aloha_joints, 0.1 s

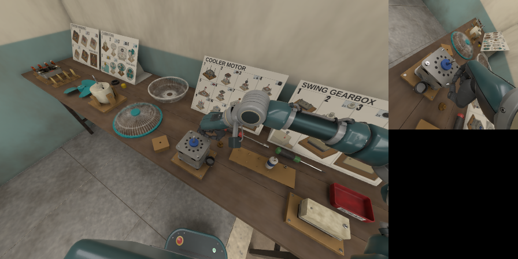R joints 86 43 -87 119 82 -54 -4, 454 19 137, 13 -2 -99, 20 98 1, 0, tips 18 35 106, 19 56 108, 6 45 63, -10 43 56, -22 42 51. Torso joints 644. Base. Camera 129 12 562, 63 13 -76, 20 -98 0
[1.497, 0.756, -1.521, 2.076, 1.431, -0.940, -0.072, 0.00, 0.018, 0.035, 0.106, 0.019, 0.056, 0.108, 0.006, 0.045, 0.063, -0.010, 0.043, 0.056, -0.022, 0.042, 0.051, 0.644, 0.000, 0.000, 0.000]

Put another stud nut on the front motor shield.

[1.489, 0.754, -1.525, 2.076, 1.420, -0.935, -0.065, 0.01, 0.018, 0.039, 0.105, 0.019, 0.051, 0.105, 0.006, 0.045, 0.063, -0.010, 0.044, 0.055, -0.021, 0.041, 0.051, 0.644, 0.000, 0.000, 0.000]
